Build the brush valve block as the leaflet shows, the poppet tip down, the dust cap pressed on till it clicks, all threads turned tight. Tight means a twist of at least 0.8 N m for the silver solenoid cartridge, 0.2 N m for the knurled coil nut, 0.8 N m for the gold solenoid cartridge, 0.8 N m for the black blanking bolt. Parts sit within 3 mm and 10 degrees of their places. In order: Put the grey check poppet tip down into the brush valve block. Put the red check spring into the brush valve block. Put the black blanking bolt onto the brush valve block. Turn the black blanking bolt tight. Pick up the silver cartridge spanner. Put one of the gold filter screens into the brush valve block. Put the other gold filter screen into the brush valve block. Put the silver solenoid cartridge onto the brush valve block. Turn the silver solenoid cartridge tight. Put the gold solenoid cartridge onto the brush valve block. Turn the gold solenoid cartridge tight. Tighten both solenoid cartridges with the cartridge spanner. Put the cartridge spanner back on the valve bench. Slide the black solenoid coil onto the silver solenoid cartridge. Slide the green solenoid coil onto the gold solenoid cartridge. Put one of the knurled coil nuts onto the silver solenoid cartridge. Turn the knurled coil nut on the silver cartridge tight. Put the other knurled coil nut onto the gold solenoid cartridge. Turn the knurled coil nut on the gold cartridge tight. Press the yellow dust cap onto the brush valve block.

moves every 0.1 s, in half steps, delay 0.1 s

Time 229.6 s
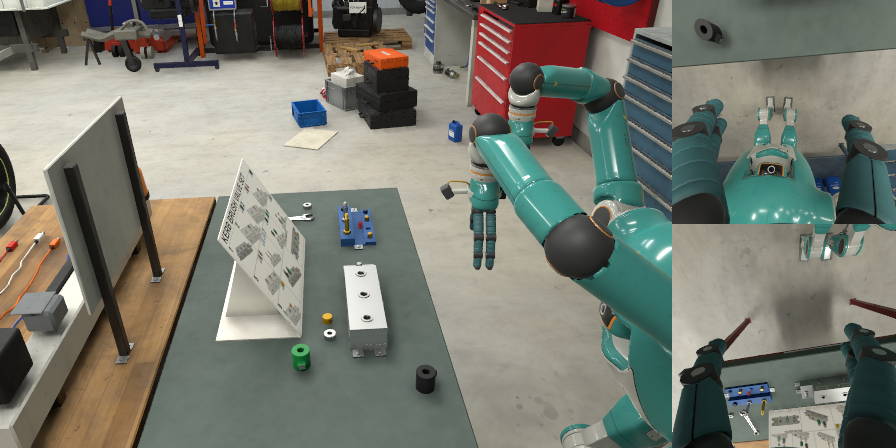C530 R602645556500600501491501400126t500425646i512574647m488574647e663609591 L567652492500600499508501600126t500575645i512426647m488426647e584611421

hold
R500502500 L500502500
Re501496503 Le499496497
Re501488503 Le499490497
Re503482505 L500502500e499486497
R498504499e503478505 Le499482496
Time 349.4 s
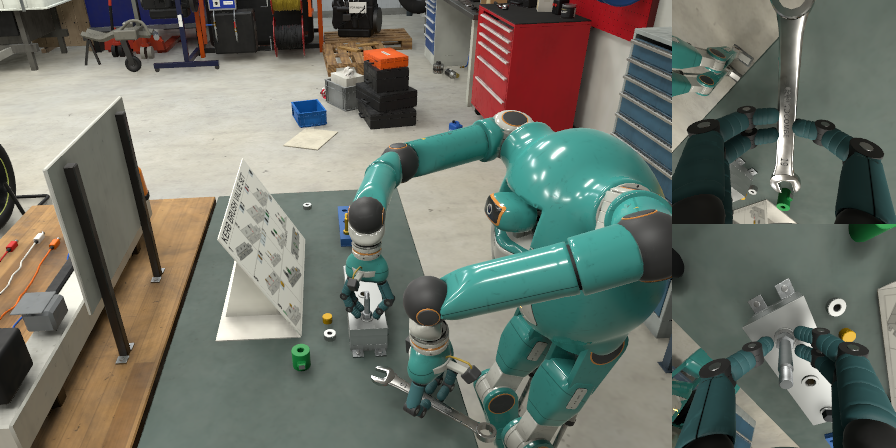C530 R510689486499600502404499527022t500480646i512519646m488519646e533634556 L534684417509599511435514426012t500517630i512488631m488488631e599601405

R501500503500390500500
R499500502500396500500
R499500502500434500500
R500500500500478500500
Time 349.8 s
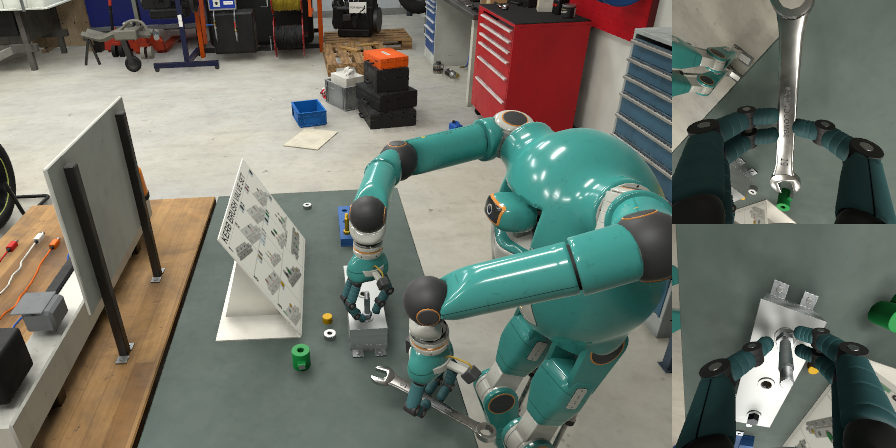C530 R510689486498600501412499452022t500480646i512519646m488519646e532633558 L534684417509599511435514426012t500517630i512488631m488488631e599601405

hold
R500500500500500500500 Lm500512493
Rt500504500i500497500m500496500
Rt500505500
R502500501500498500500t500505500i500496500m500495500
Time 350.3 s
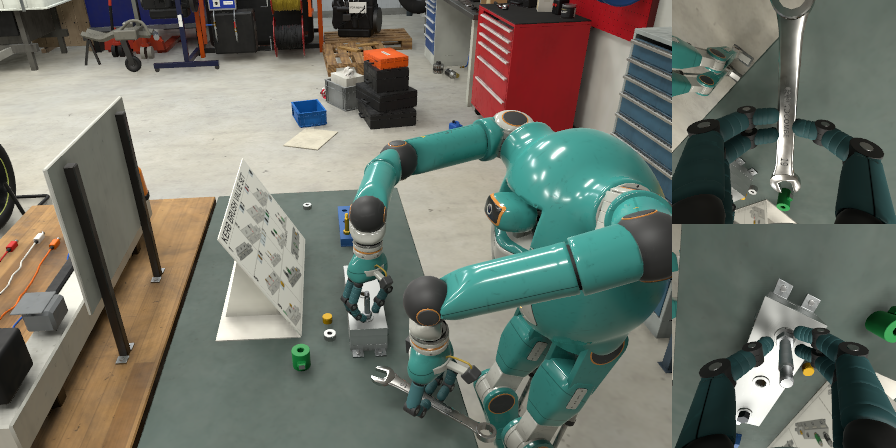C530 R510689486498600501414499449019t500482646i512517646m488518646e532633558 L534684417509599511435514426012t500517630i512487631m488488631e599601405

Rt500504500i500496500m500495500
R502502501500498500500t500501500m500499500
Rt500503499i500499500m500498499
R500500500500504500500t500506497i500497499m500495498
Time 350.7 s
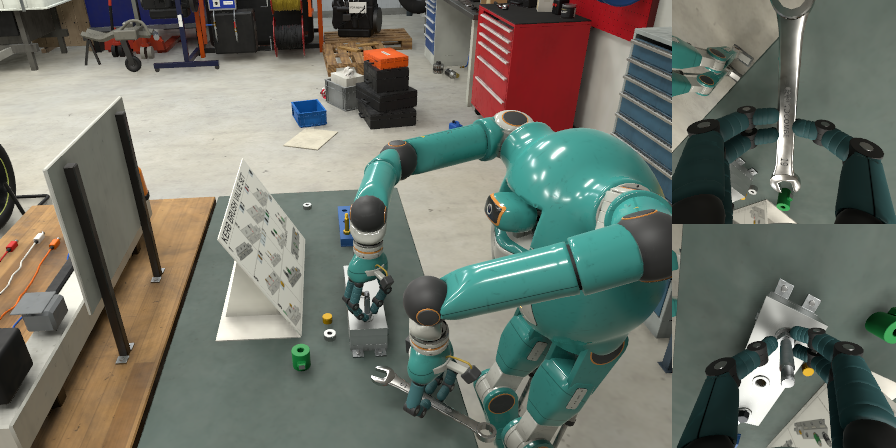C530 R510689486498600501415499447013t500485646i512515646m488515647e532633558 L534684417509599511435514426012t500517630i512487631m488488631e599601405

R500500500500522500500t500510496i500495498m500492497
R500500500500546500500t500509496e501508498
R500500500500576500500t500507497m500495498
R501500498501600498500t500506498
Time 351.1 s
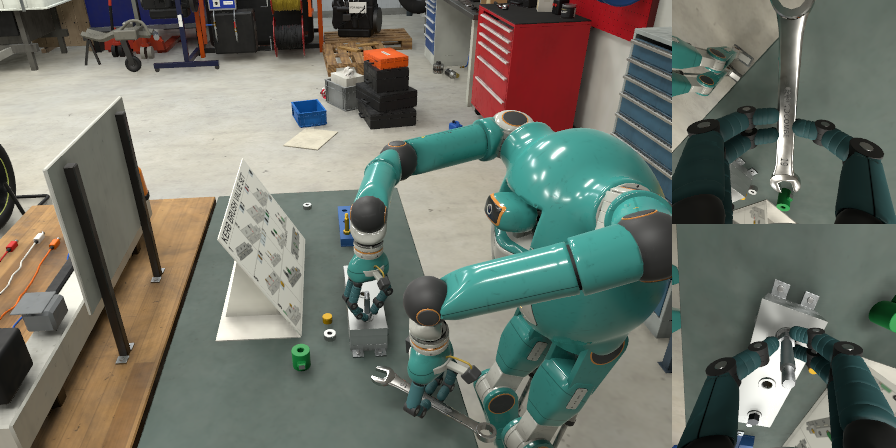C530 R510689486498600501405499470011t500487645i512514646m488514646e532634558 L534684417509599511435514426012t500517630i512487631m488488631e599601405

R499500497501610498500
R499500497501612498500t500507497i500495498m500494498
R498500499500612500500t500509497i500494498
R498500499500612500500t500510496m500493498
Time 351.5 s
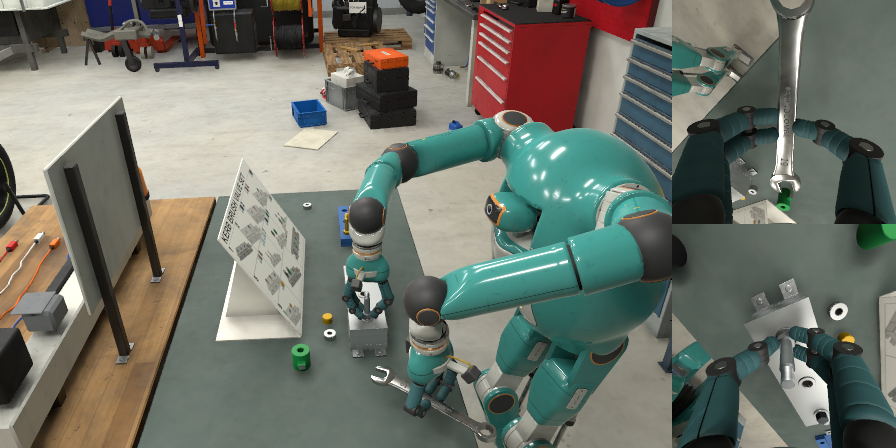C530 R510689486500600502413499549011t500486645i512514646m488514646e533635556 L534684417509599511435514426012t500517630i512487631m488488631e599601405

R498500499501612498500e503510499
R498500499501612498500i500494498
R497500501500612500500
R497500501500612500500
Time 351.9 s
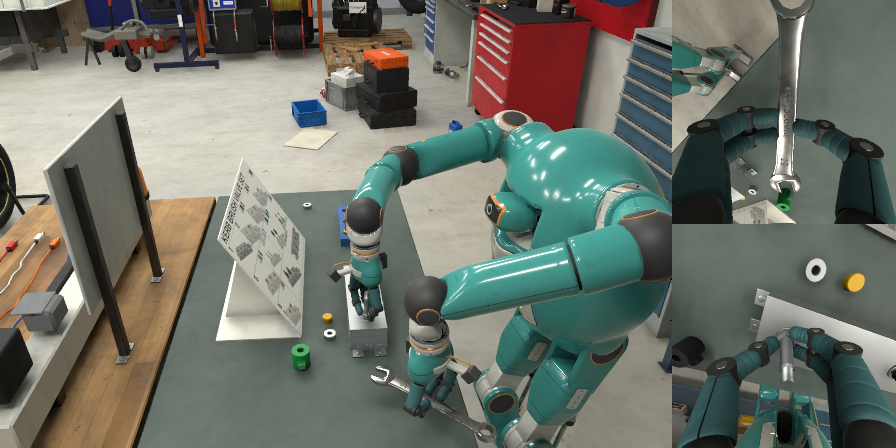C530 R510689485501600501468500595010t500487645i512514646m488514646e533636556 L534684417509599511435514426012t500517630i512487631m488488631e599601405

R499500502501612498500
R499500502501612498500
R499500502501612498500
R499500502501612498500e499514504
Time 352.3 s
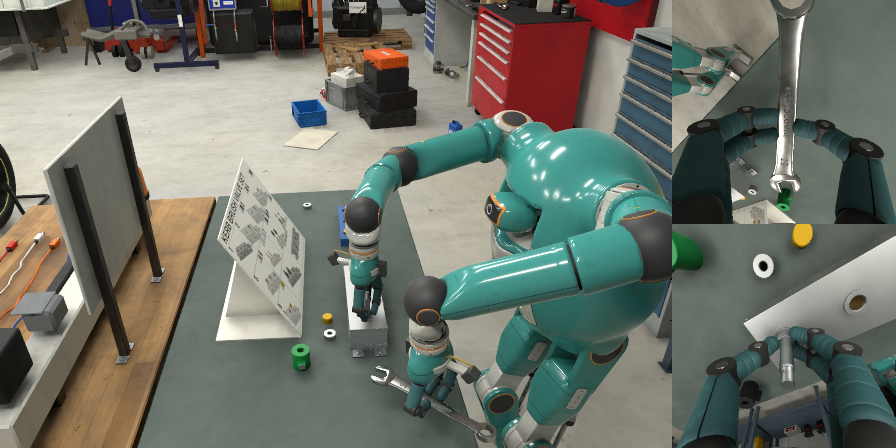C530 R509689486501600500549500587010t500486645i512513646m488513646e533637557 L534684417509599511435514426012t500517630i512487631m488488631e599601405

R499500502501612498500
R501500503500612500500
R501500503500612500500
R501500503501612498500
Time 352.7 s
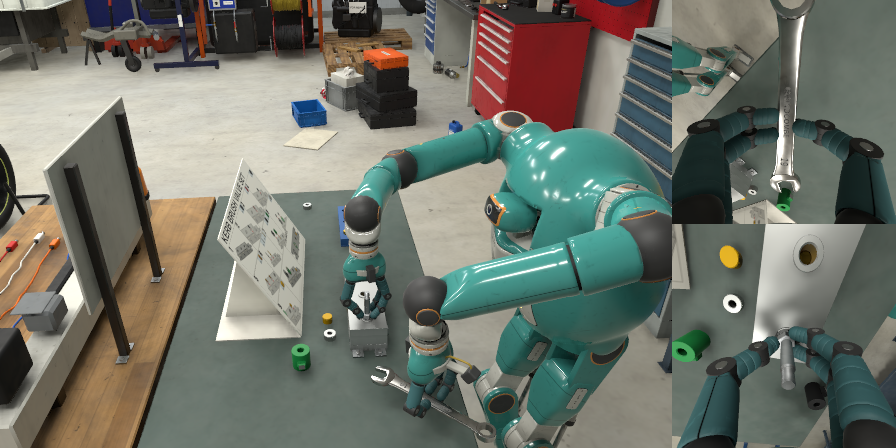C530 R509689486500600498599500511010t500486645i512513646m488514646e532639558 L534684417509599511435514426012t500517630i512488631m488488631e599601405

R501500503501612498500
R502500501501612498500
R502500501501612498500e504514499
R502500501500612500500
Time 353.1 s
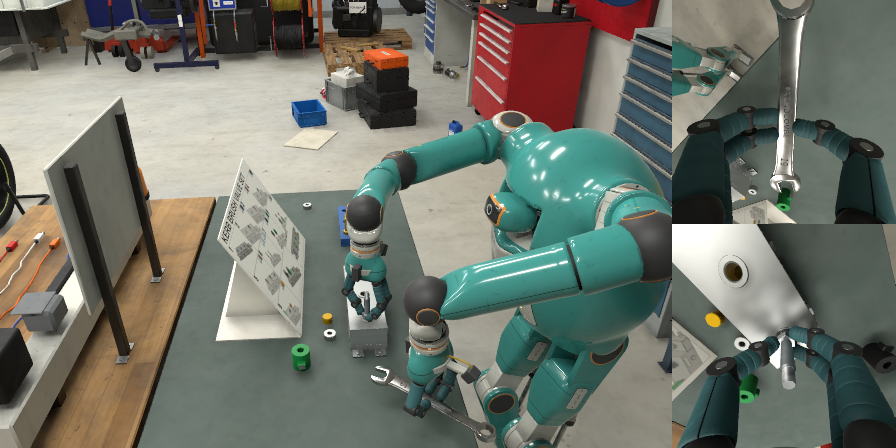C530 R509689487499600498581499442010t500487645i512514646m488514646e532640558 L534684417509599511435514426012t500517630i512487631m488488631e599601405

R502500501500612500500
R502500501500604500500
R503500499500566500500
Rt500508497i500495498m500494498
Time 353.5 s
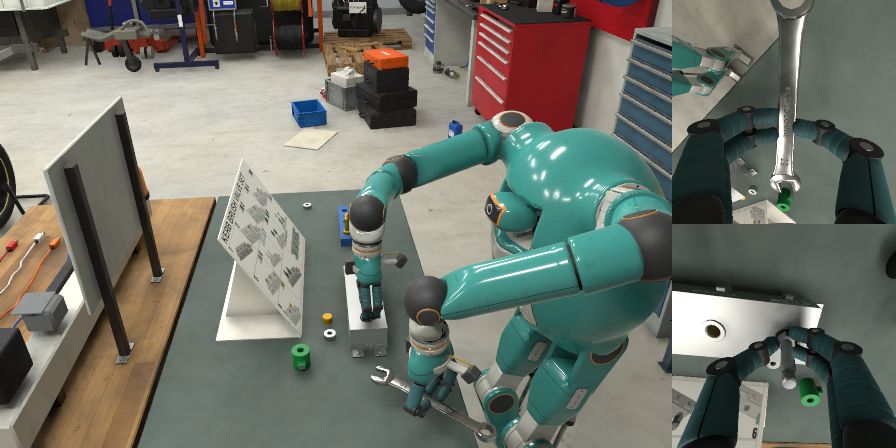C530 R510689487498600499513499401010t500487645i512514646m488514646e533643558 L534684417509599511435514426012t500517630i512487631m488488631e599601405

R500500500t500507497m500495498
Rt500506498i500496499
Rt500505498i500497499m500497499
Rt500502500i500499500m500499500
Rt500499500i500501500m500501500
Rt500498500i500502500m500502500
R500500500500496500500t500497500i500503500m500503500
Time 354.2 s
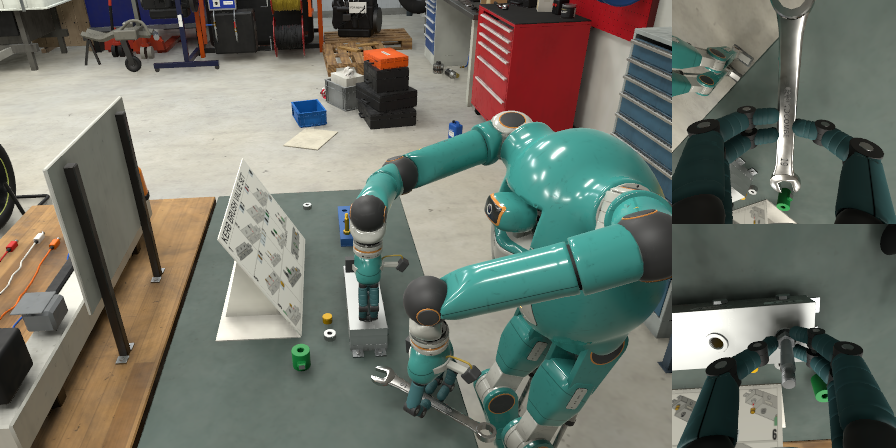C530 R510689487498600499502499400013t500485646i512515646m488515646e533643558 L534684417509599511435514426012t500517630i512487631m488488631e599601405

R500500500500478500500t500497500i500504500m500504500
R498500499500454500500
R498500499500422500500i500501500
R498500499500396500500t500498500
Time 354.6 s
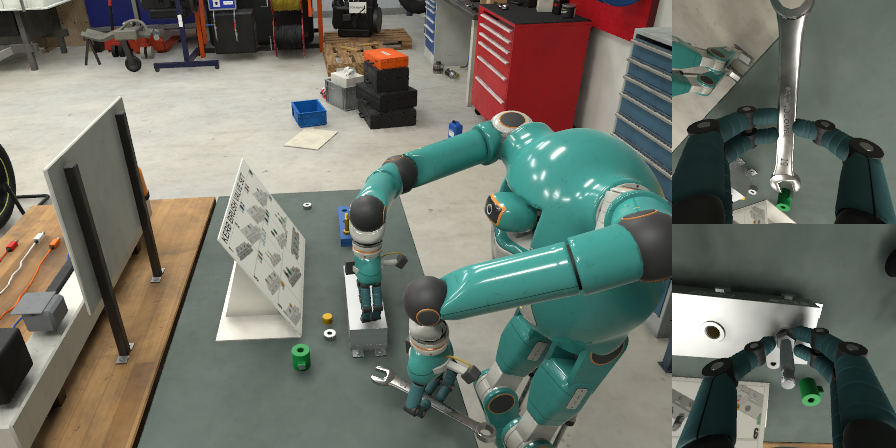C530 R509689487498600499527499404019t500482646i512518646m488518646e533643558 L534684417509599511435514426012t500517630i512488631m488488631e599601405

R498500499500386500500i500501500
R498500499499382502500
R499498497499382502500
R501498498499382502500
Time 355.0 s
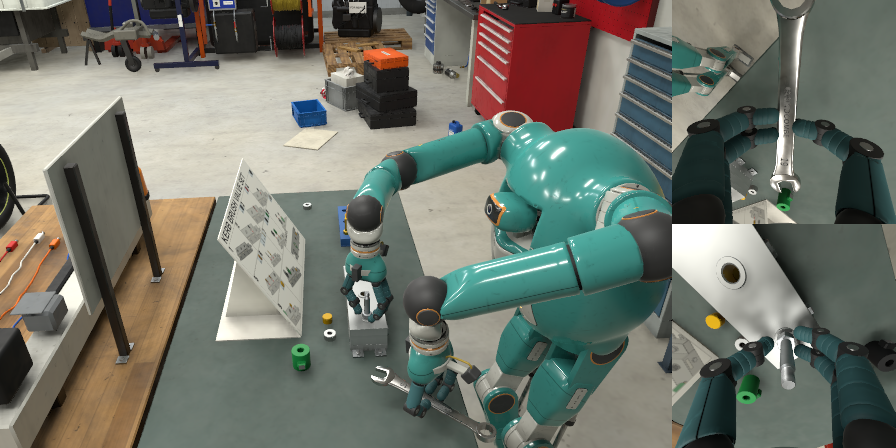C530 R509689486499600498591500458022t500480646i512519646m488519646e532640558 L534684417509599511435514426012t500517630i512487631m488488631e599601405

R501500498500382500500
R501500498500382500500e502498494
R501500498499382502500
R501500498499382502500
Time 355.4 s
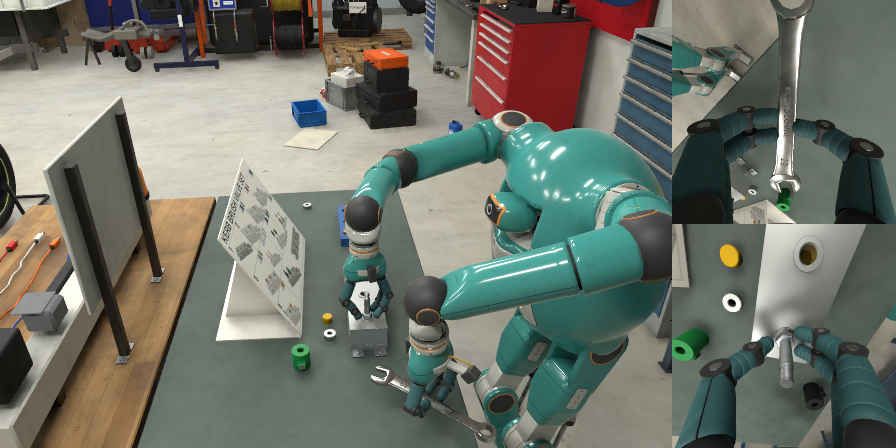C530 R509689486501600499590499543022t500480646i512519646m488519646e532638557 L534684417509599511435514426012t500517630i512488631m488488631e599601405

R501498498499382502500
R503500499500382500500
R503500499499382502500
R503498499499382502500
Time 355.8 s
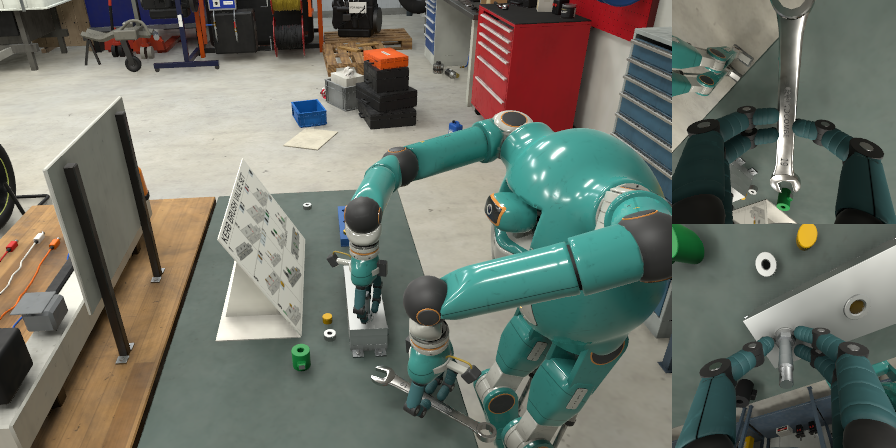C530 R509689486501600500524499597022t500480646i512519646m488519646e533637556 L534684417509599511435514426012t500517630i512487631m488488631e599601405

R502500501499382502500
R502500501500382500500
R501500503500382500500
R502498501499390502500
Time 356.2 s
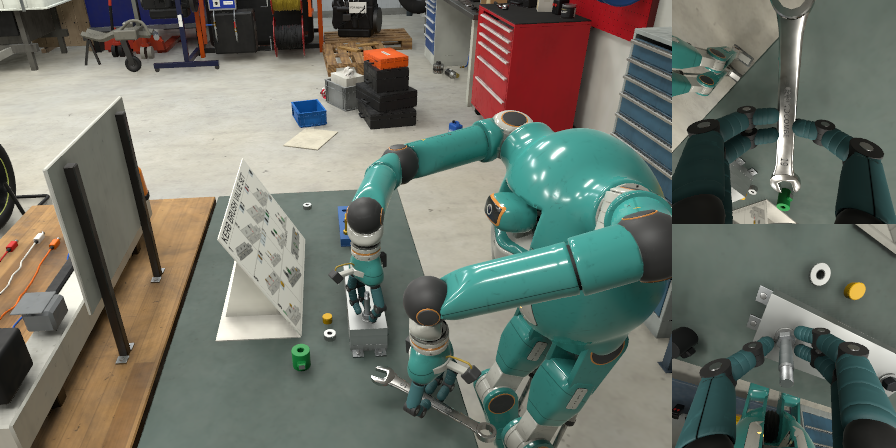C530 R510689486500600502431499573022t500480646i512519646m488519646e533635556 L534684417509599511435514426012t500517630i512488631m488488631e599601405

R502500501499430502500
hold
hold
hold
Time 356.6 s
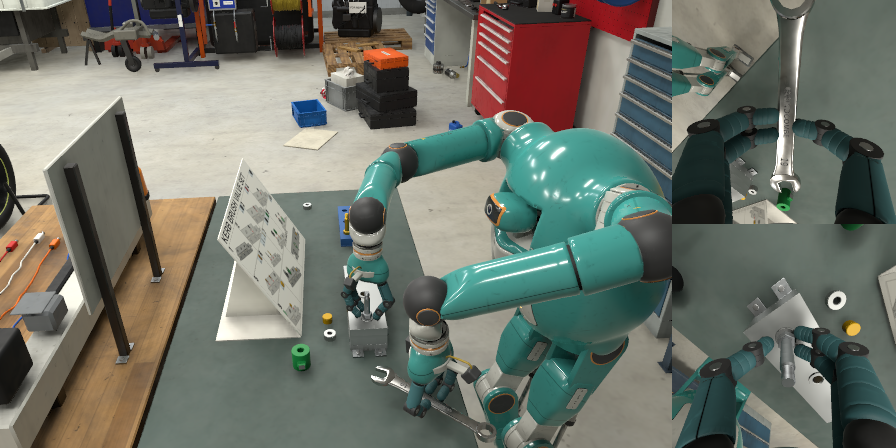C530 R510689486499600502412499548022t500480646i512519646m488519646e532634556 L534684417509599511435514426012t500517630i512487631m488488631e599601405

R500500500500498500500t500505500i500496500m500495500
R500500500500494500500
R500500500500494500500t500505500m500495500
R500498500500496500500t500503500i500496500m500496500
Rt500502499i500499500m500498499
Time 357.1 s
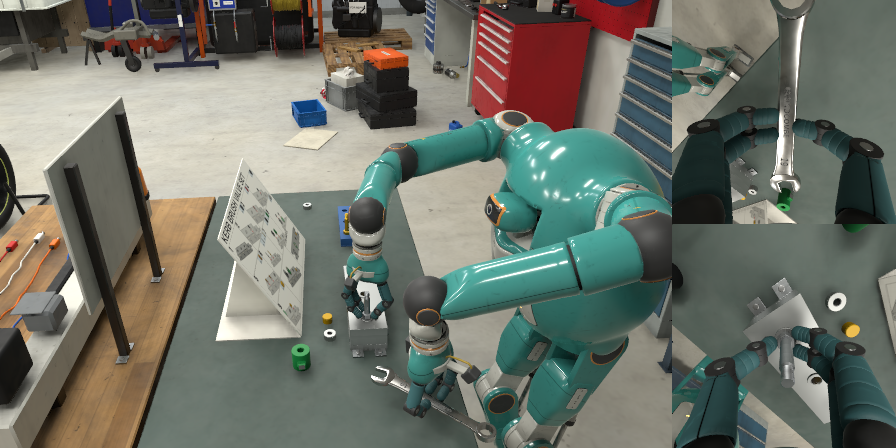C530 R510689486499600502411499545014t500484646i512516646m488515647e532634556 L534684417509599511435514426012t500517630i512487631m488488631e599601405

R500500500500502500500t500506497i500497499m500496498
R500500500500522500500t500510496i500494498m500493497
R498500499501546498500t500510496i500493497m500492497
R498500499501574498500t500509497i500494498m500494498e504510495
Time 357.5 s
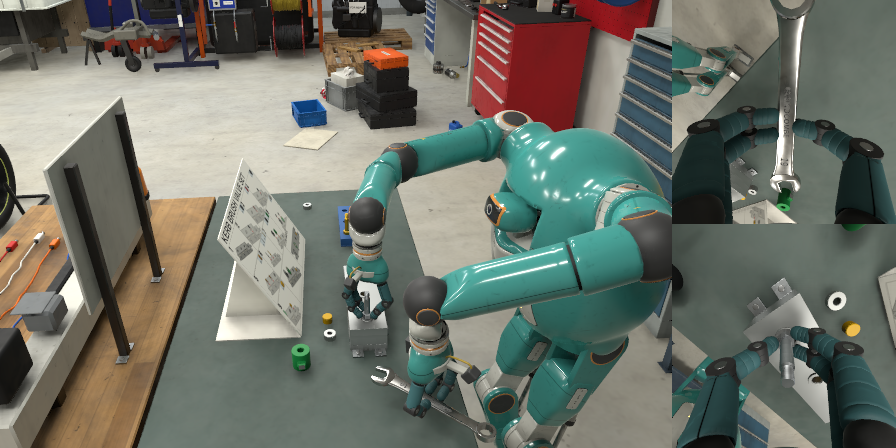C530 R510689486500600502416499555011t500486645i512515646m488514646e533634556 L534684417509599511435514426012t500517630i512488631m488488631e599601405

R498498499500596500500t500507498i500496499m500495499
R498498499500604500500t500507497
R498500499500608500500i500495498m500495498
R497500501501608498500t500508497m500494498
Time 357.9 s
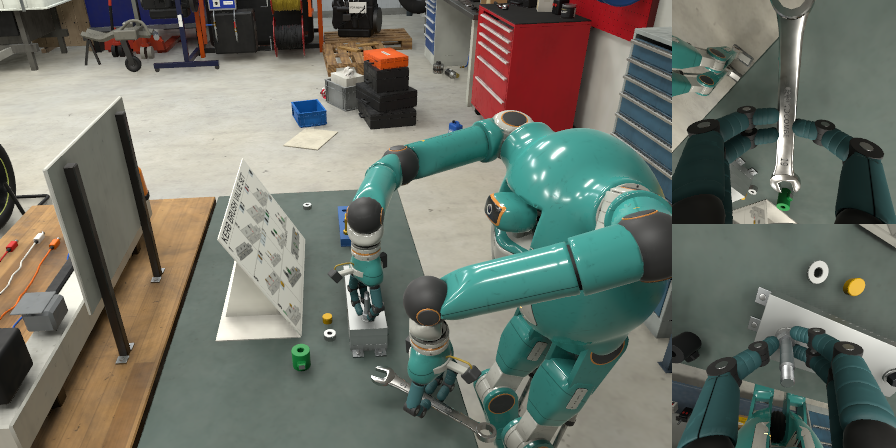C530 R510689486501600501463499593011t500486645i512515646m488514647e533636556 L534684417509599511435514426012t500517630i512487631m488488631e599601405

R497500501501608498500t500509496i500494497m500493497
R497500501501608498500t500510496i500493498
R497500501500608500500m500492497
R497498501500606500500i500493498e499512504
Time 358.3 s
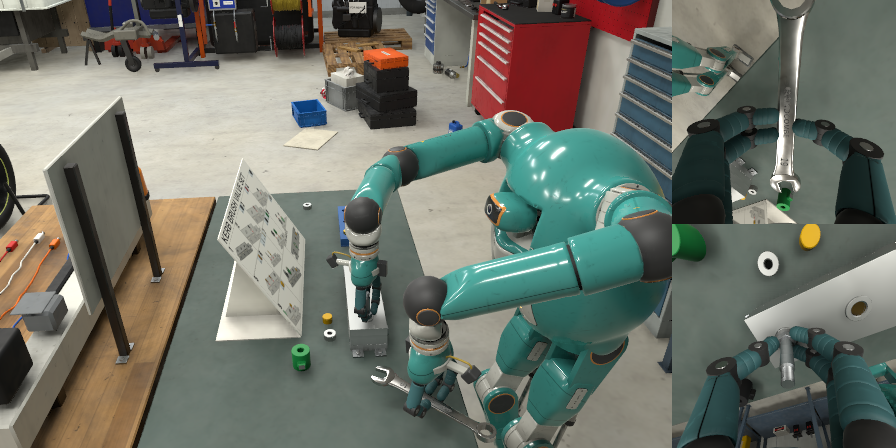C530 R509689486502600500542499591010t500486645i512514646m488513646e533636556 L534684417509599511435514426012t500517630i512488631m488488631e599601405

R499500502501608498500t500510496
R499500502501608498500
R499500502500608500500
R501500503500608500500
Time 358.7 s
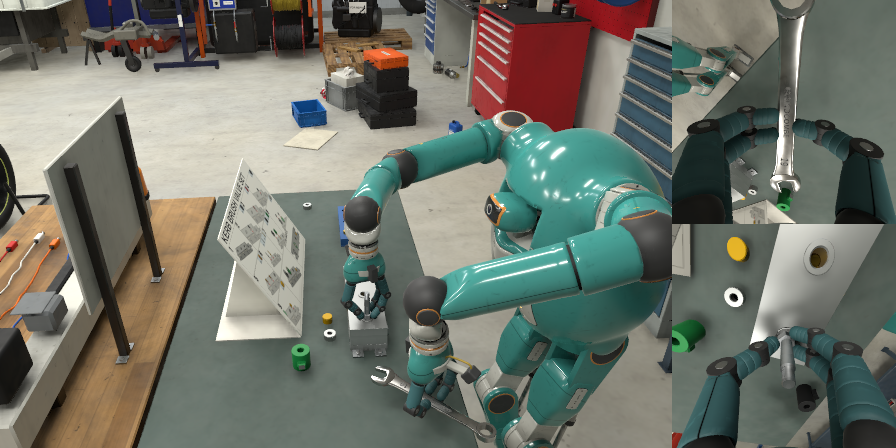C530 R509689486501600499594499533010t500487645i512514646m488513646e533639557 L534684417509599511435514426012t500517630i512487631m488488631e599601405

R501500503501608498500
R501500503501606498500
R502500501501606498500
R502500501501606498500e503514499
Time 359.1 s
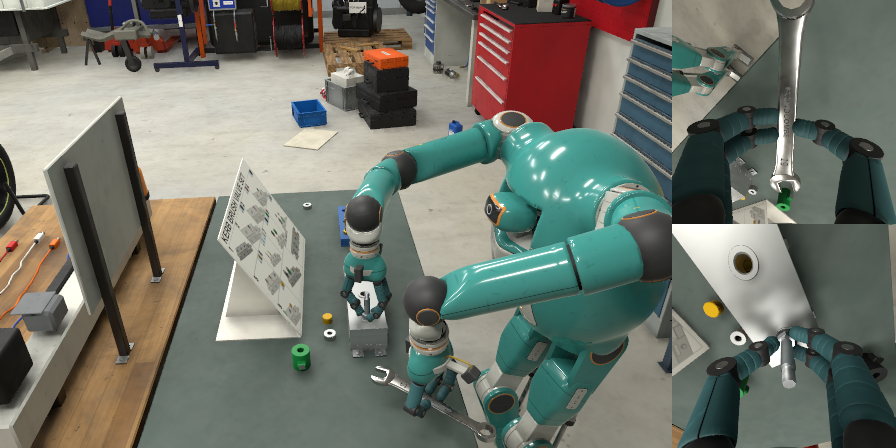C530 R509689486499600498584500446010t500487645i512514646m488513646e532640558 L534684417509599511435514426012t500517630i512488631m488488631e599601405

R502500501500608500500
R502500501500608500500
R502500501500600500500m500493498
R501500498500564500500
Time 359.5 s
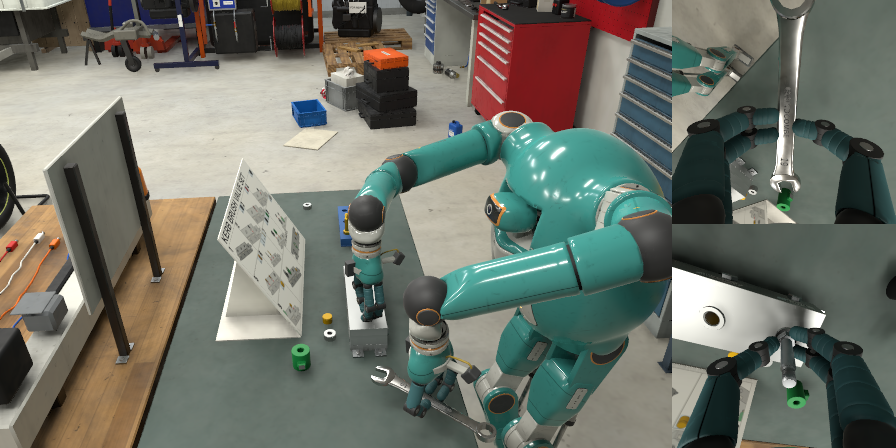C530 R509689487498600499529499404010t500487645i512514646m488513646e533642558 L534684417509599511435514426012t500517630i512488631m488488631e599601405

Rt500507497i500495498m500495498
Rt500509497i500494498m500494498
R500500500
hold
hold
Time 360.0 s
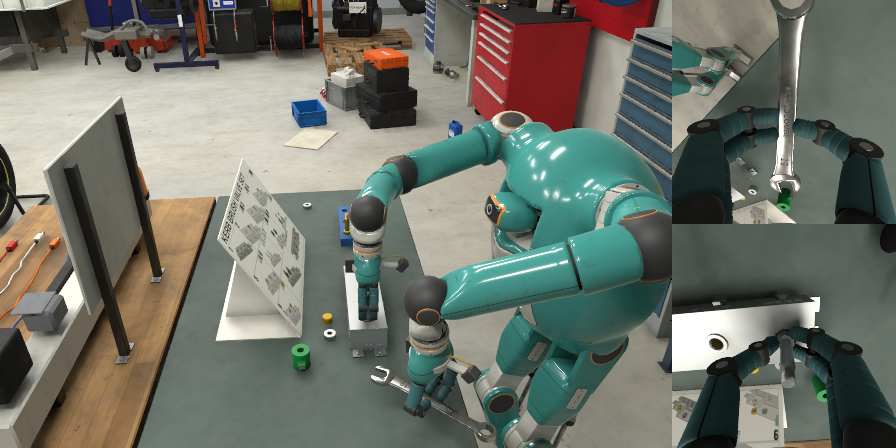C530 R510689487498600499501499400010t500486646i512514646m488513646e533643558 L534684417509599511435514426012t500517630i512488631m488488631e599601405

Rt500505498i500496499m500497499
Rt500502499i500499499m500499499
Rt500499500i500501500m500501500
R500500500500496500500t500498500i500502500m500502500
R498500499500478500500t500497500i500503500m500503500
R498500499500454500500t500496500i500504500m500504500
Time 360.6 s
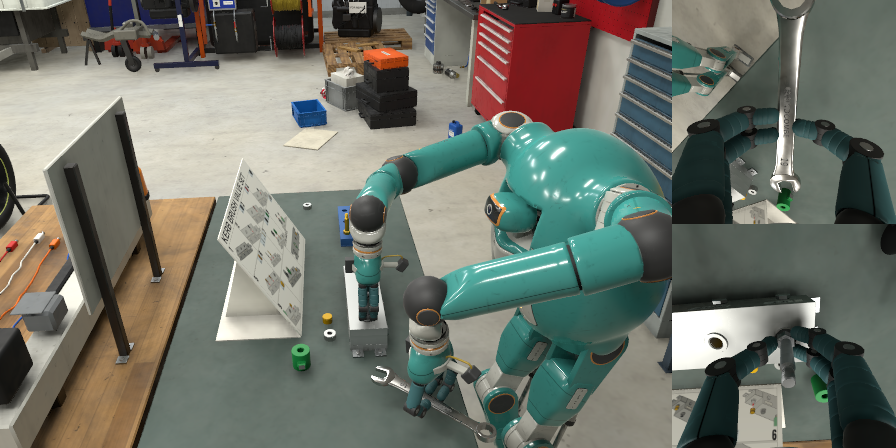C530 R509689487498600499509499400015t500484646i512516646m488515646e533643558 L534684417509599511435514426012t500517630i512488631m488488631e599601405

R498500499500422500500i500504500m500504500
R500498500500396500500t500497500i500502500
R500498500499384502500
R498500499499382502500
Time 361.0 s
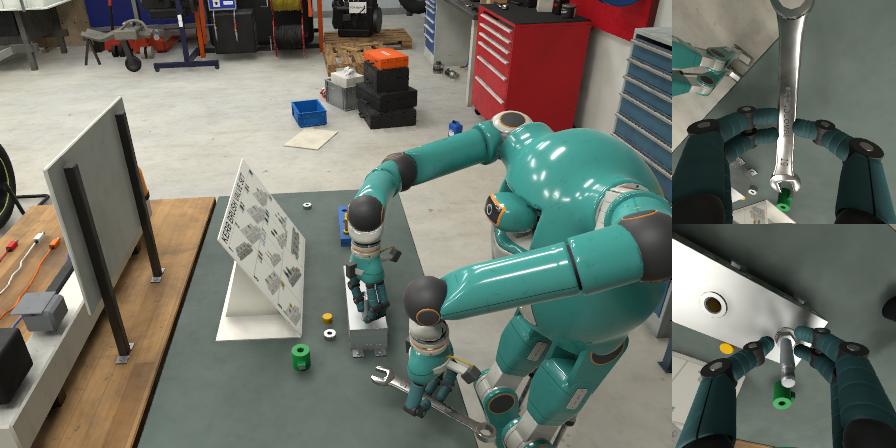C530 R509689487499600498563500422022t500480646i512519646m488519647e532641558 L534684417509599511435514426012t500517630i512488631m488488631e599601405

R499500497500382500500
R499500497500382500500
R499498497499382502500e504498495
R501498498499382502500
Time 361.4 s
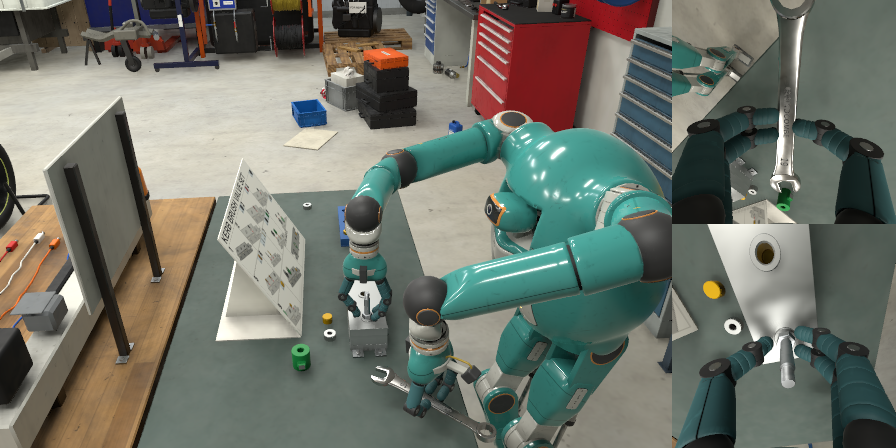C530 R509689486501600498600499500023t500480646i512519646m488519647e532639558 L534684417509599511435514426012t500517630i512488631m488488631e599601405

R503500499499382502500
R501500498499382502500
R501500498499382502500
R503500499500382500500
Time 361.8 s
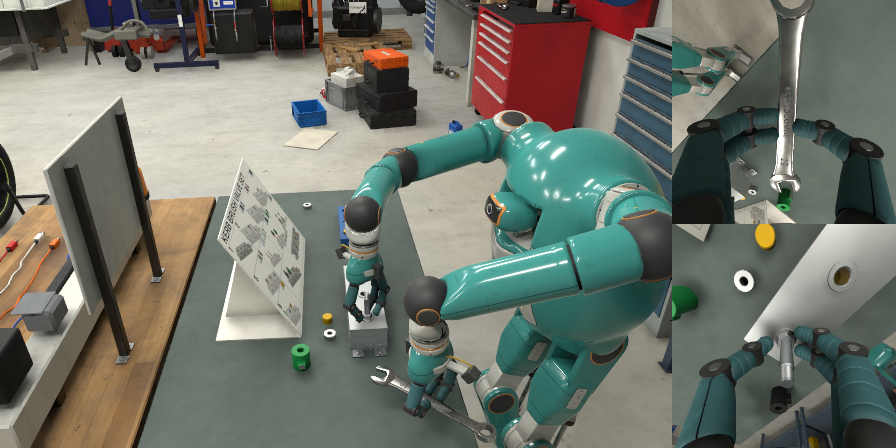C530 R509689486501600499564500577023t500480646i512519646m488519647e533638557 L534684417509599511435514426012t500517630i512488631m488488631e599601405

R503500499500382500500
R503498499499382502500
R502500501499382502500
R501500503499382502500
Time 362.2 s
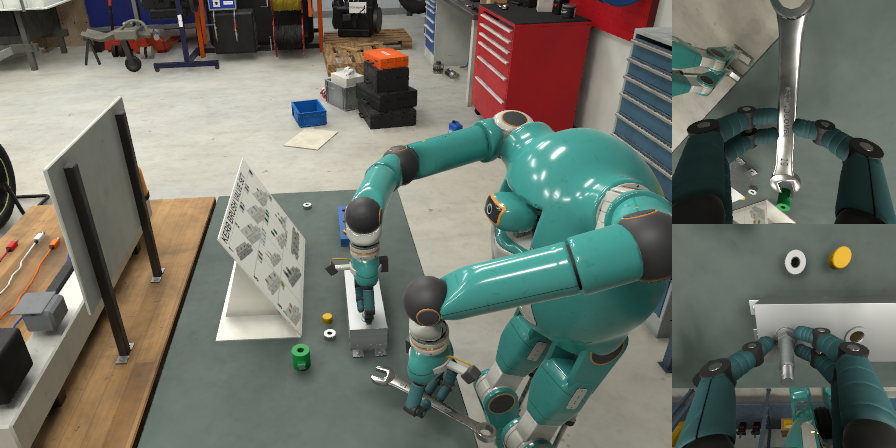C530 R510689485501600501480499598023t500480646i512519646m488519647e533636556 L534684417509599511435514426012t500517630i512488631m488488631e599601405

R501500503499382502500
R502498501499390502500
R502500501500432500500
hold
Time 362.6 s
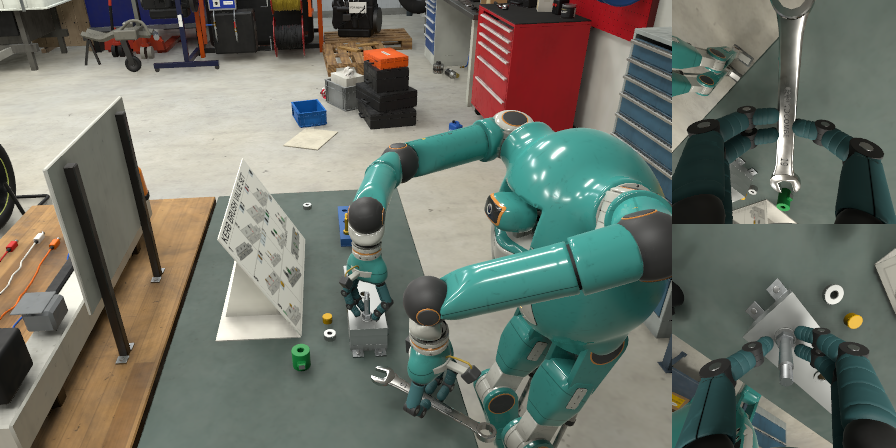C530 R510689486499600501415499553023t500480646i512519646m488519647e533634556 L534684417509599511435514426012t500517630i512488631m488488631e599601405

hold
R500500500500500500500
hold
Rt500505500i500496500m500496500
R500498500500498500500t500506500m500495500
R500498500500496500500t500506500i500496500m500495500
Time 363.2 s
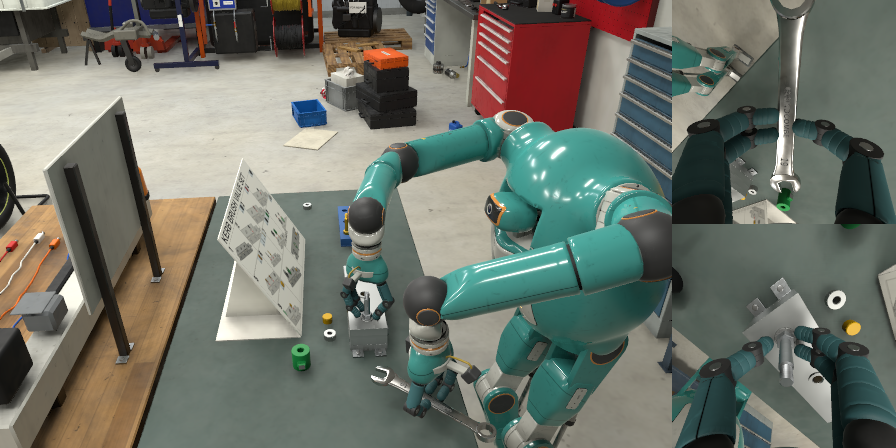C530 R510689486500600502413499549019t500482646i512518646m488517647e533634556 L534684417509599511435514426012t500517630i512487631m488488631e599601405

R500500500500496500500i500496500m500496500
R500500500500496500500t500503499i500499500m500499500
Rt500507497i500497499m500496498
R500500500500502500500t500511495i500494497m500493497
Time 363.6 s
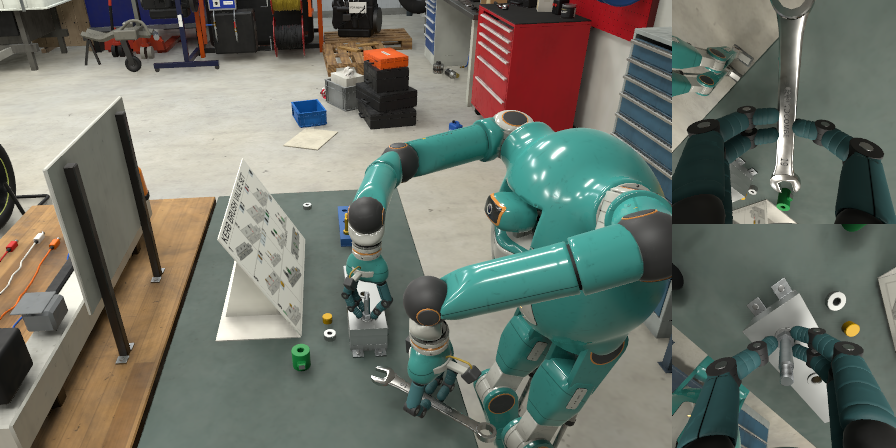C530 R510689486500600502411499546013t500485646i512515647m488515647e533634556 L534684417509599511435514426012t500517630i512488631m488488631e599601405

R500500500500522500500
R498500499500546500500t500511496i500493498m500492498
R498500499500576500500m500492497e501510498
R498498499500600500500t500509497i500495499m500494498
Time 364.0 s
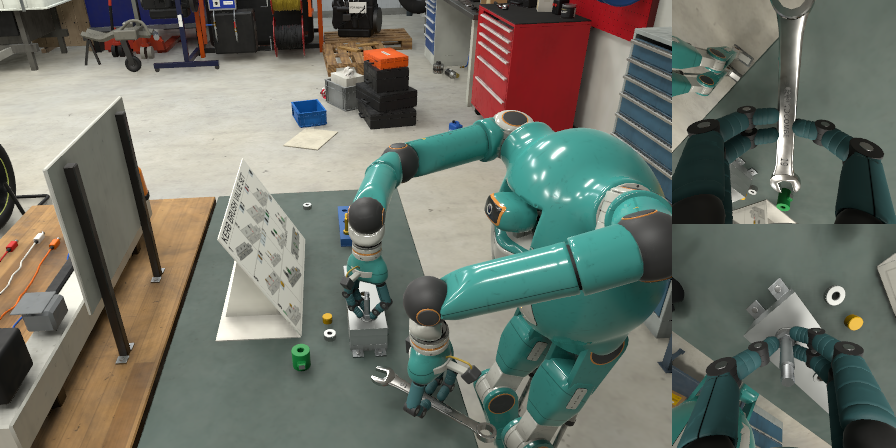C530 R510689486500600502420499560010t500486645i512514646m488513646e533634556 L534684417509599511435514426012t500517630i512488631m488488631e599601405

R498500499501610498500t500510496i500494498m500493497
R498500499501612498500
R497500501501614498500t500509496
R497500501500612500500m500494498
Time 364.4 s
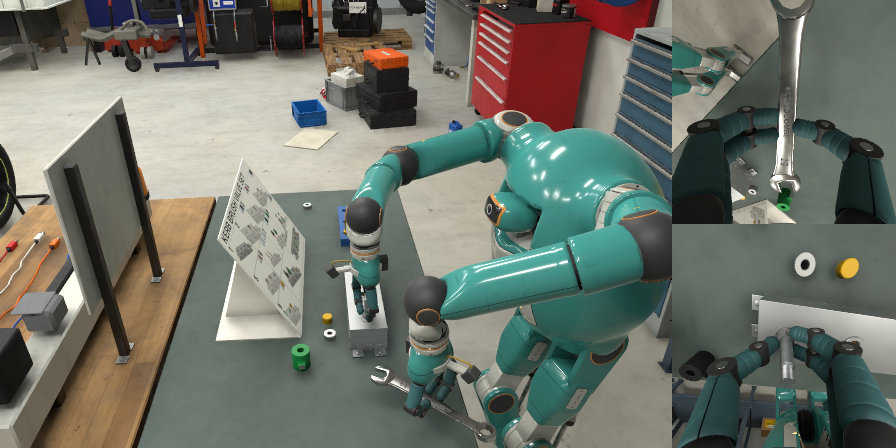C530 R510689485501600501487499599010t500487645i512514646m488513646e533636556 L534684417509599511435514426012t500517630i512487631m488488631e599601405

R497500501500614500500i500495498
R497500501501614498500
R499500502501612498500e501512503
R499500502501612498500i500494498
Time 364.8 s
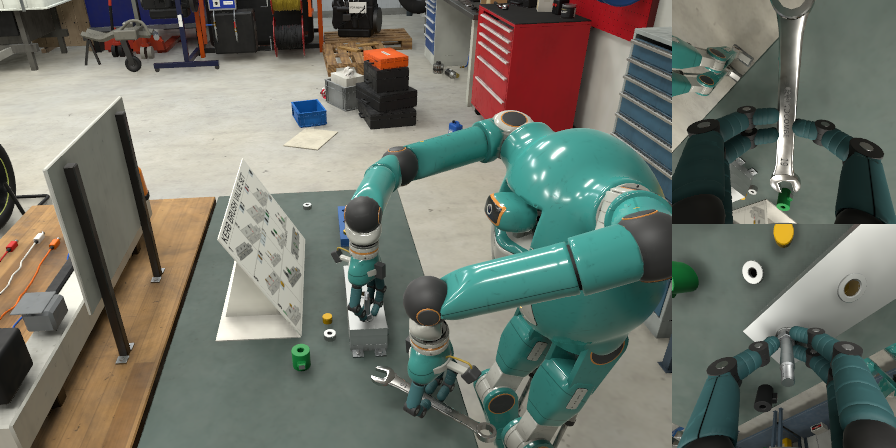C530 R509689486501600499573500568010t500487645i512514646m488514646e533638557 L534684417509599511435514426012t500517630i512487631m488488631e599601405

R501500503501614498500
R501500503500614500500
R501500503500612500500
R501500503501612498500
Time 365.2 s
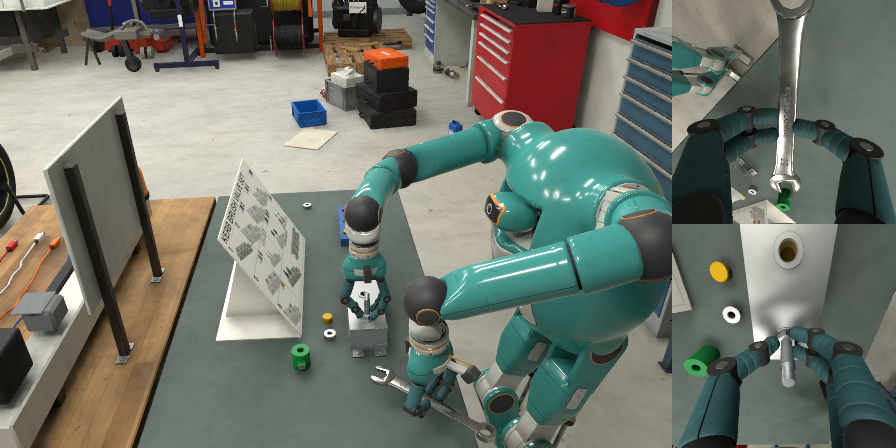C530 R509689486500600498599500490010t500487645i512514646m488513646e532639558 L534684417509599511435514426012t500517630i512488631m488488631e599601405

R502500501501612498500e500514500
R502500501501614498500
R502500501501614498500
R503500499500606500500
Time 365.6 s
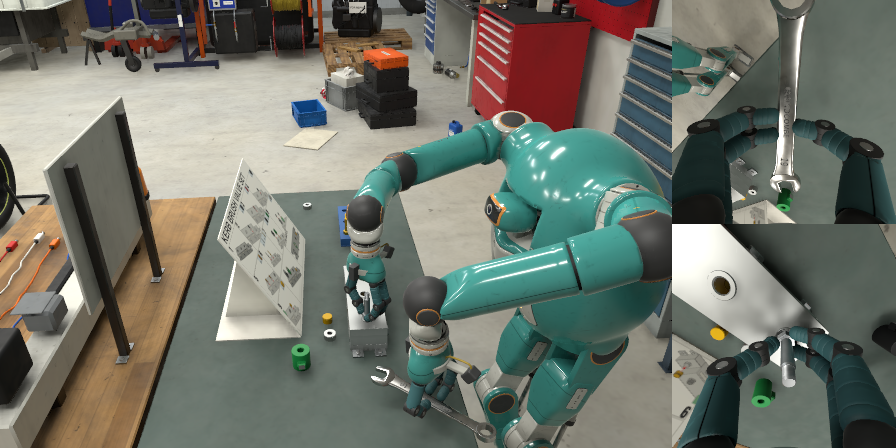C530 R509689487499600498559499419010t500487645i512514646m488513646e532642558 L534684417510599511435514426012t500517630i512488631m488488631e599601405

R503500499500566500500
hold
hold
hold
